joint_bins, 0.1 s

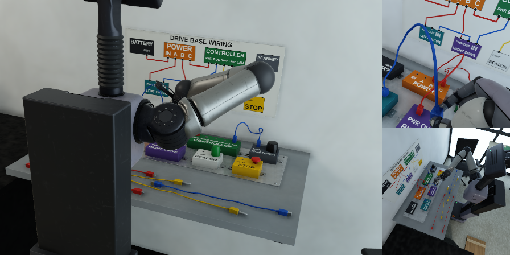R joints 129 47 50 130 56 37 -63, 460 -1 192, 2 54 -84, 100 -5 0, 3, tips 13 29 104, 14 50 105, 5 38 53, -8 36 47. Torso joints 772. Base. Camera -861 -512 735, 88 28 -38, 32 -95 5

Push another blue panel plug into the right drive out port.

110 127 133 116 112 116 135 0 129 128 127 128 128 128 128 128 128 128 128 128 128 128 128 128
